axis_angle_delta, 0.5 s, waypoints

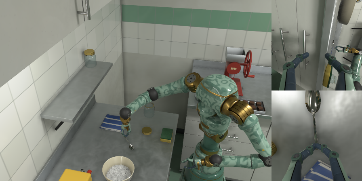R 453 -264 38, 0 -1 -100, 99 -12 0, 0, tips 0 -5 96, 0 2 97. L 266 64 -11, 67 -63 -39, 29 -27 92, 30, tips 0 21 97, 0 -20 97. Camera 991 763 1118, -43 -72 -55, -86 52 -1

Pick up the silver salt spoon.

right position: 0.2 -0.1 -1.2; thumb: 0.0 0.4 -0.2; index: 0.0 -0.6 -0.3
left position: 0.0 -0.1 0.0; gripper: 3.0; index: 0.0 0.0 0.0
